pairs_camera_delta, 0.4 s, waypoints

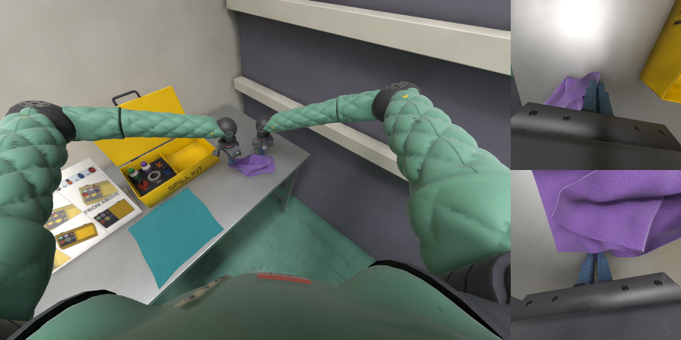R 37 -95 1004, -4 61 79, -97 18 -19, 8. L -119 -43 860, 0 61 79, -69 -57 44, 2. Base. Head -5 52. Camera 753, 0 -61 -79

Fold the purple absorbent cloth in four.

R: position x=-2 y=+3 z=+0 rotation rx=+0.2 ry=+0.7 rz=-0.7 grip=-3 | L: position x=+0 y=+0 z=+0 rotation rx=+0.0 ry=+0.1 rz=+0.0 grip=-2 | base forward=+0 left=+0 turn_left=+0.0
